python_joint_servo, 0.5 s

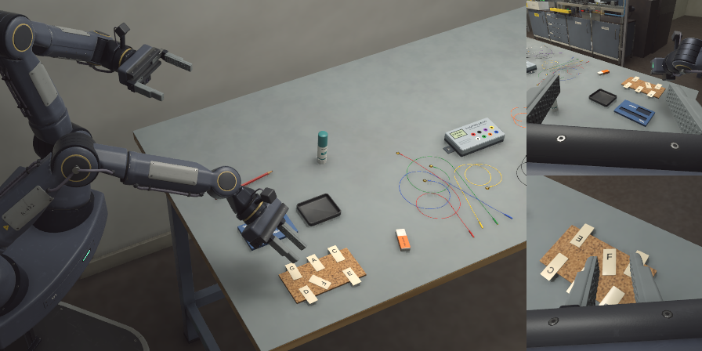R joints -54 74 -37 53 151 -34 66, 688 152 101, 80 -4 -60, -6 -100 -1, 31. L joints 75 -29 -10 135 80 85 51, 279 379 286, 99 -11 -7, -11 -99 -5, 110. Torso joints 457. Camera 1118 -975 1506, -29 65 -70, 92 40 -1
right.servo_j([-0.945, 1.296, -0.643, 0.929, 2.636, -0.586, 1.153])
right.gripper.move(0.031)
left.servo_j([1.303, -0.501, -0.183, 2.363, 1.395, 1.489, 0.882])
left.gripper.move(0.110)
torso.move(0.457)

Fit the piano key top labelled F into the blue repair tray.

right.servo_j([-0.757, 1.516, -0.430, 0.548, 2.446, -0.780, 1.213])
left.servo_j([1.302, -0.499, -0.185, 2.364, 1.395, 1.491, 0.878])
